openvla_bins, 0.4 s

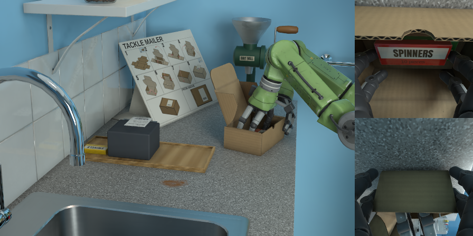R 282 21 1600, -34 92 -18, 83 21 -51, 104, tips 19 -60 147, 18 60 147, -18 62 146, -18 -62 146. L 221 41 1531, -27 85 45, -53 25 -81, 100, tips 18 57 146, 18 -59 146, -18 -50 147, -18 51 147. Base. Camera 532, 1 -95 -30

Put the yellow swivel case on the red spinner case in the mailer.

128 128 128 128 128 128 211 128 128 128 128 128 128 128 128 128 128 128 128 128 128 128 128 128 128 229 128 133 128 128 125 129 128 119 128 128 136 128 128 128 128
